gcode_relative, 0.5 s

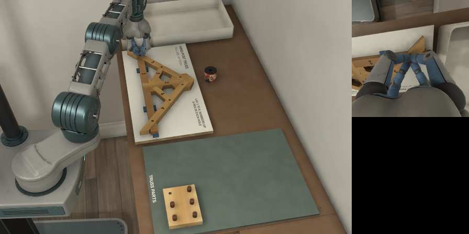R 348 618 62, 0 0 -100, 70 71 0, 7, tips 0 -13 156, 13 0 157, 0 13 157, -14 0 157. Base. Camera 472 -750 1115, 1 68 -73, 100 -3 -2

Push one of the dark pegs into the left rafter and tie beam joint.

G91 G1 X0.0 Y-0.2 Z-5.0 A0.0 B0.0 C0.0 S0.0
M100 (thumb) 0.0 -22.0 13.0
M100 (index) 30.1 -3.0 20.0
M100 (middle) 0.0 32.0 21.6
M100 (ring) -30.1 -3.0 20.0
